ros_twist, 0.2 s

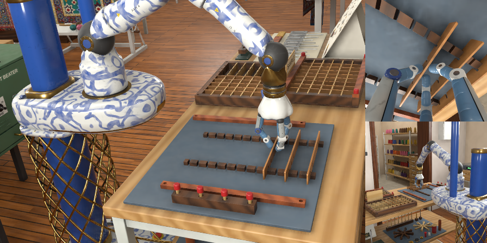R 618 -57 39, 1 -1 -100, 100 1 1, 15, tips 0 -16 147, 13 7 146, -13 8 146. Base. Camera 871 -1140 671, -39 81 -44, 92 38 -12

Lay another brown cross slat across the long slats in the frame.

twist: {linear: {x: 0.000, y: 0.000, z: -0.002}, angular: {x: 0.00, y: 0.00, z: 0.00}}
gripper: {position: 0.013}
thumb: {thumb_x: 0.000, thumb_y: 0.012, thumb_z: 0.000}
index: {index_x: -0.008, index_y: -0.005, index_z: 0.000}
middle: {middle_x: 0.010, middle_y: -0.005, middle_z: 0.000}
cmd_vel: {linear: {x: 0.000, y: 0.000}, angular: {z: 0.00}}
